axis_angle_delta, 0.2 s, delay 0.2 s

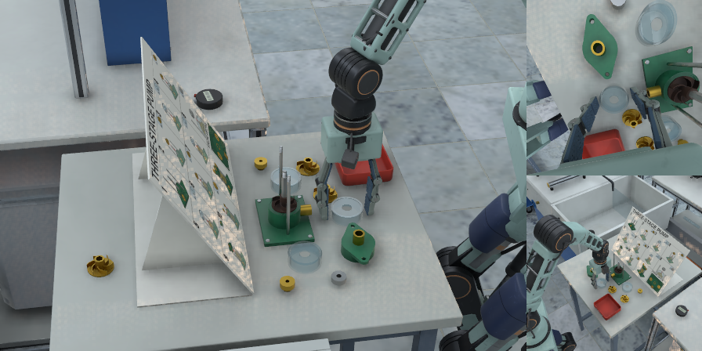R 413 178 26, 0 0 -100, 97 23 0, 72. Base. Camera 462 1404 1059, 7 -78 -62, -100 -8 0

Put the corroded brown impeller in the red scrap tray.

position: 0.2 0.0 4.2; rotation: -0.91 0.41 0.00 0.5; gripper: 6.2
